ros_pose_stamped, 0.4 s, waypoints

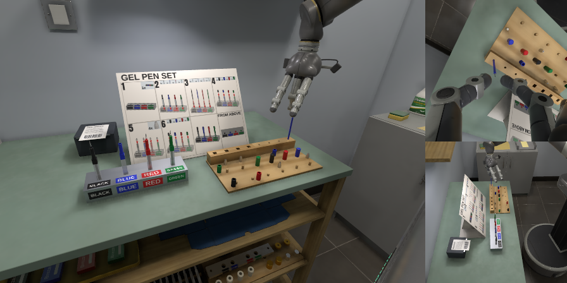R 549 -467 164, -2 5 -100, -27 96 6, 14, tips 0 -20 176, 30 125 157, 0 17 178, -30 125 157. Camera 169 194 389, 69 -56 -46, -62 -79 3
pose: {position: {x: 0.5487, y: -0.4667, z: 0.1638}, orientation: {x: 0.135, y: -0.990, z: -0.028, w: 0.004}}
gripper: {position: 0.0140}
thumb: {thumb_x: 0.0000, thumb_y: -0.0198, thumb_z: 0.1757}
index: {index_x: 0.0303, index_y: 0.1246, index_z: 0.1568}
middle: {middle_x: 0.0000, middle_y: 0.0175, middle_z: 0.1781}
ring: {ring_x: -0.0303, ring_y: 0.1245, ring_z: 0.1568}

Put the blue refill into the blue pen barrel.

pose: {position: {x: 0.5491, y: -0.4659, z: 0.1307}, orientation: {x: 0.135, y: -0.990, z: -0.028, w: 0.004}}
gripper: {position: 0.0143}
thumb: {thumb_x: 0.0000, thumb_y: -0.0196, thumb_z: 0.1757}
index: {index_x: 0.0303, index_y: 0.1247, index_z: 0.1567}
middle: {middle_x: 0.0000, middle_y: 0.0177, middle_z: 0.1782}
ring: {ring_x: -0.0303, ring_y: 0.1252, ring_z: 0.1574}
